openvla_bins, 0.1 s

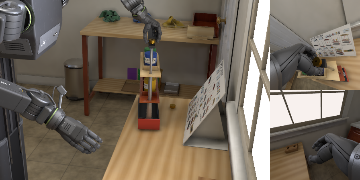R -118 143 1131, 52 48 71, 65 32 -69, 24, tips 13 21 104, 18 58 106, 3 58 105, -11 58 103, -23 60 91. L 72 -210 1650, -2 92 40, -89 17 -42, 37, tips 12 -14 105, 18 -64 106, 3 -64 105, -10 -64 102, -23 -66 92. Base. Camera 889, 2 -92 -40

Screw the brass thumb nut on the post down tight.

128 128 128 128 128 128 76 128 128 128 128 128 128 128 128 128 128 128 128 128 128 128 128 128 128 128 127 128 116 128 128 128 128 128 128 128 128 128 128 128 128 128 128 128 128 128 128
